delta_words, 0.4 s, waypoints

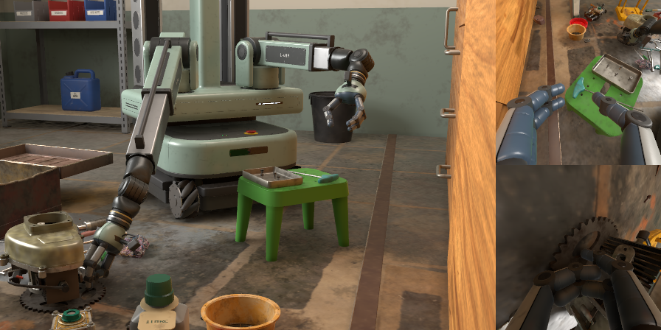R -369 569 1328, -35 78 -52, -29 -62 -73, 0, tips 0 18 118, 12 12 148, -12 -17 97. L 263 244 1697, -33 68 -65, -89 0 46, 40, tips 0 29 145, 12 -28 147, -12 -28 147. Camera 585, 0 21 98, 100 0 0

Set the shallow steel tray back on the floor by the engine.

R left 4 down 11 away 8 tipnear 1 cw 3 tipright 1t500510486i500497499m500496501 L right 0 tipaway 0 close 1t500500500i500500500m500500500
